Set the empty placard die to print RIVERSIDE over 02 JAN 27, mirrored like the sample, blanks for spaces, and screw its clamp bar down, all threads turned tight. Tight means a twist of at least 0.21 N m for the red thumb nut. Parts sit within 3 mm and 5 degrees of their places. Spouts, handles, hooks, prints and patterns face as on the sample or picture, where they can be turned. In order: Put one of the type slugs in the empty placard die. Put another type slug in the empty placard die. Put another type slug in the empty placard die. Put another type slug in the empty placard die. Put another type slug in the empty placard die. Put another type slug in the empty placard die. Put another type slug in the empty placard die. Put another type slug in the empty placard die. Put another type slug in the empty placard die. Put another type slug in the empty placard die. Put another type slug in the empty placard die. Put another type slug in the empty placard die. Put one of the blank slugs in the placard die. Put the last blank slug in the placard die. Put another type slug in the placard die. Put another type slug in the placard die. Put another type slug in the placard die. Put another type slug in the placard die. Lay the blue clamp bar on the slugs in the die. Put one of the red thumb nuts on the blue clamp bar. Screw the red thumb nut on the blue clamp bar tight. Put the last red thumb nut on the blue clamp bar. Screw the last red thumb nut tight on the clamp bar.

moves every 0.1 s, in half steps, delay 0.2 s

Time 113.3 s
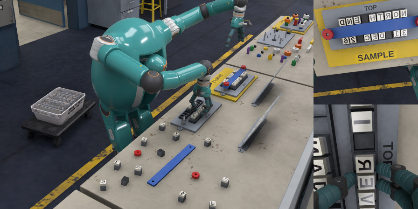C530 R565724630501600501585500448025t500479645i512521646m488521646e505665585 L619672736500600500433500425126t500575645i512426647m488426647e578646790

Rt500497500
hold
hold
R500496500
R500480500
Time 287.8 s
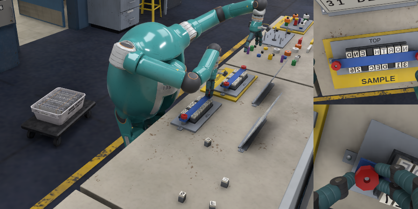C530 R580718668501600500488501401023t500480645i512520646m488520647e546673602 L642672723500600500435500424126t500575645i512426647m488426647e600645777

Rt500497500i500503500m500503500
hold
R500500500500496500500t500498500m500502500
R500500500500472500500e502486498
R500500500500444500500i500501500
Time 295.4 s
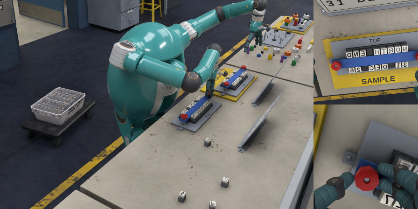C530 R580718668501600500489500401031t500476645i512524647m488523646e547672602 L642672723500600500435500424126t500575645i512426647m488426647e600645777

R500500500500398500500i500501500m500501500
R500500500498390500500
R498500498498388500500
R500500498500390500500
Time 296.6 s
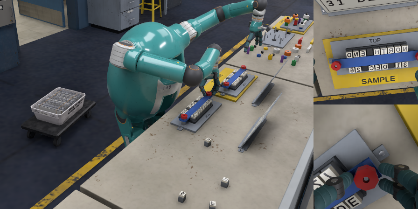C530 R580718668501600500585500553033t500475645i512525647m488525647e548663600 L642672723500600500435500424126t500575645i512426647m488426647e599645777

R500500500498388500500
R500500500498388502500
R502500500498388502500
R502500500500388500500
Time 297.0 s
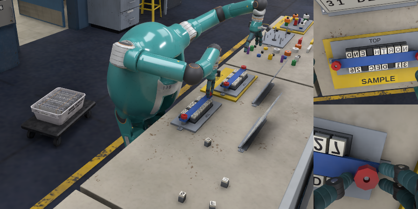C530 R580718668501600500518500598033t500475645i512525647m488525647e548661600 L642672723500600500435500424126t500575645i512426647m488426647e599645777

R500500502500388500500
R500500500498390500500
R500500502498390500500
R500500502500388500500
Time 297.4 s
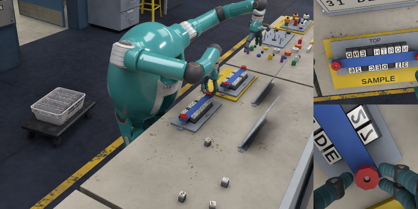C530 R580718668501600500439501579033t500475645i512525647m488525647e548660600 L642672723500600500435500424126t500575645i512426647m488426647e599645777

R500500500500388500500e502486500
R500500500498388500500
R500498502498390500500
R500500502498406500500
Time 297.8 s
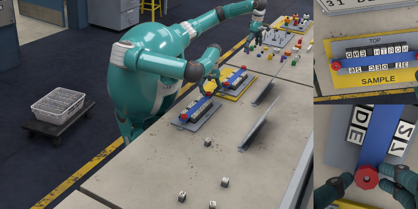C530 R580718668501600500400501509033t500475645i512525647m488525647e548658600 L642672723500600500435500424126t500575645i512426647m488426647e599645777

R500500500500428500500t500504500i500496500m500496500
R500500500500460500500i500495500m500495500
R500500500500486500500t500504500i500495500m500495500
R500500500t500504500i500495500m500495500
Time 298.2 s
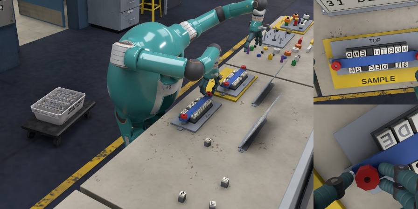C530 R580718668502600500418501443031t500476645i512524647m488524647e548657600 L642672723500600500435500424126t500575645i512426647m488426647e600645777

Rt500499500i500499500m500499500
Rt500509497i500492498m500493498
Rt500519492i500485494m500485494
R500500500500504500500t500526488i500479492m500480492
R500500500500526500500
R500500500500554500500i500480492m500480492
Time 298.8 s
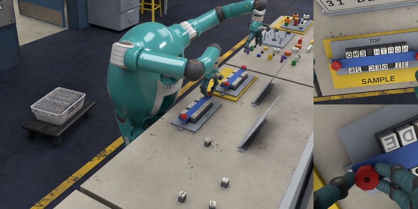C530 R580718668502600500421501438022t500480645i512520647m488519646e548657600 L642672723500600500435500424126t500575645i512426647m488426647e599645777

R500498500502580500500
R500498500502598500500
R500500500502606500500e500502498
R500500500502608500500
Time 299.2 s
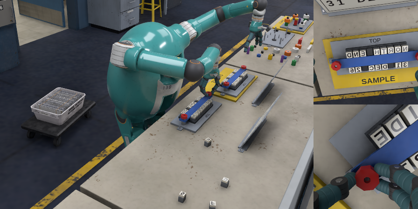C530 R580718668501600500405501470021t500481645i512519646m488519646e548657600 L642672723500600500435500424126t500575645i512426647m488426647e600645777

R500498500502608498500
R500498500502608498500
R500500500502608500500
R500500500502608500500e500504500
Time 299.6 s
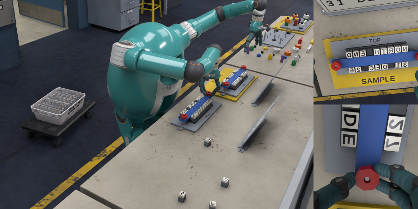C530 R580718668501600500412501547021t500481645i512519646m488518646e548659600 L642672723500600500435500424126t500575645i512426647m488426647e600645777

R500500502502608500500
R500500502502606498500
R500498502502606498500
R500498502502608500500
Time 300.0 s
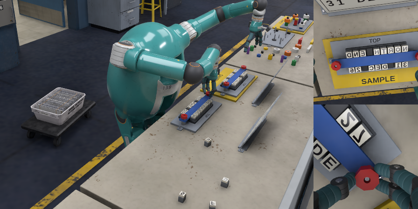C530 R580718668501600500473500596020t500481645i512519646m488518646e548660600 L641672723500600500435500424126t500575645i512426647m488426647e600645777

R500500502502608500500
R502500502502604498500e500504502
R502500502502590498500
R502500502502574500500
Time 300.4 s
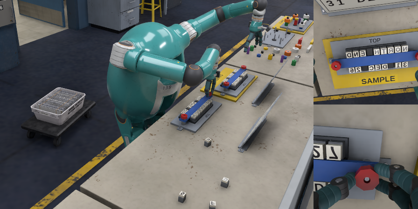C530 R580718668501600500550499587020t500481645i512519646m488518646e548663600 L642672723500600500435500424126t500575645i512426647m488426647e600645777

R502498502502562500500
R502498502500556498500
R502500502500554498500
R502498502502554500500
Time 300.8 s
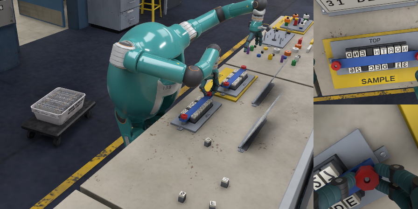C530 R579718668501600500589499545020t500481645i512519646m488518646e547664600 L641672723500600500435500424126t500575645i512426647m488426647e600645777

R502498500502554500500
R502500500500552498500
R502498500500542498500
R502498500500534498500
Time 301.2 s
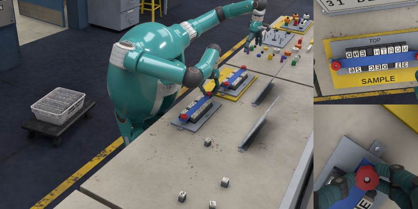C530 R579718668501600500600499506020t500481645i512519646m488518646e547666600 L642672723500600500435500424126t500575645i512426647m488426647e600645776

R502500500500530500500e500496500
R502498500500530500500
R502498500500530498500
R502498500502528498500
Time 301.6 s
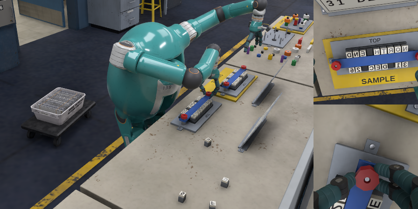C530 R579718668501600499598499479020t500481645i512519646m488518646e547667601 L641672723500600500435500424126t500575645i512426647m488426647e600645777

R502498500502522500500
R502500500500516500500
R500500500500498500500
hold
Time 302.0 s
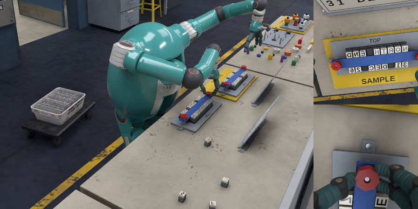C530 R579718668501600500592499461021t500481645i512519646m488518646e547667601 L641672723500600500435500424126t500575645i512426647m488426647e600645777

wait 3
Rt500520491i500484494m500484494
Rt500508497i500494498m500494498
Rt500499500i500501500m500501500
Rt500498500i500502500m500502500
Rt500497500i500503500m500503500
Rt500497500i500503500m500504500
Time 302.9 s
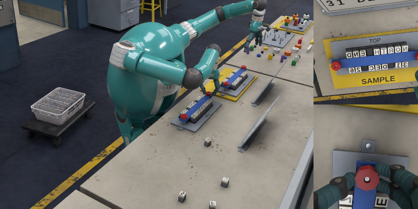C530 R579718668502600500592499462023t500480645i512520646m488519646e547667601 L642672723500600500435500424126t500575645i512426647m488426647e600645777

Rt500495500i500505500m500505500
Ri500503500
Ri500502500
hold
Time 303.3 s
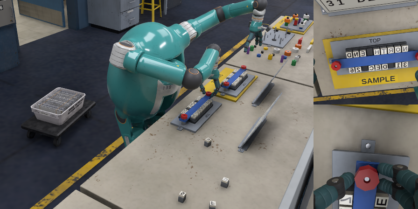C530 R580718668502600500592499461031t500476645i512524647m488524646e547667601 L642672723500600500435500424126t500575645i512426647m488426647e600645777

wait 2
R500498500
R500482500t500500501
R500462500t500496501i500504500m500504500
R499432496t500488500i500512500m500513500e505448495
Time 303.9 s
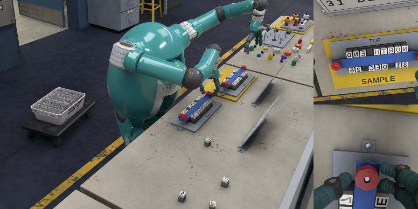C530 R579718668501600500592499461036t500473645i512526647m488526646e547667601 L642672723500600500435500424126t500575645i512426647m488426647e600645777

R495406493t500484500i500516500m500516500e505420491
R487392479e497400478
R477396467500500502500m500507500e488406467
R465420452e475418451
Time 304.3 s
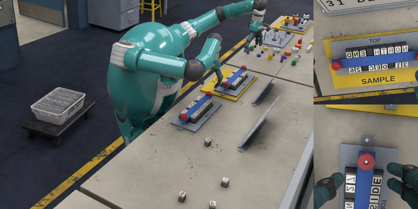C530 R579701667502600500592498462061t500460646i512538647m488538647e548657600 L642672723500600500435500424126t500575645i512426647m488426647e600645777

R456448441498500502500e468444442
R458474445e471476445
R468492460500500502500e478498458
R483502478
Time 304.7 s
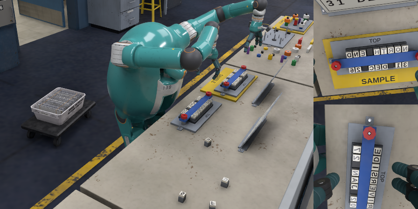C530 R571686656501600500592499461069t500456646i512542647m488543647e543640589 L642672723500600500435500424126t500575645i512426647m488426647e600645777

R495502493
hold
R500500500
hold
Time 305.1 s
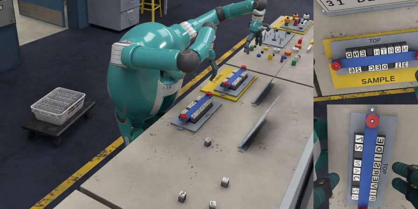C530 R567686652501600500592499461069t500456646i512542647m488543647e540639583 L642672723500600500435500424126t500575645i512426647m488426647e600645776

hold
hold
hold
hold
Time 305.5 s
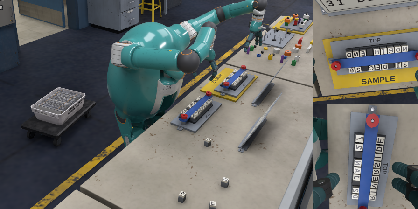C530 R567686652500600500592500461069t500456646i512542647m488543647e540639583 L642672723500600500435500424126t500575645i512426647m488426647e600645776

hold
hold
hold
hold
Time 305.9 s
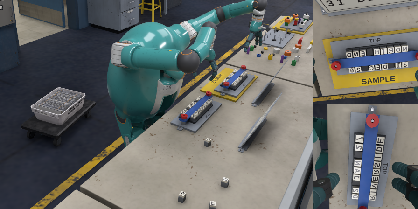C530 R567686652500600500592500461069t500456646i512542647m488543647e540639583 L642672723500600500435500424126t500575645i512426647m488426647e600645776

done
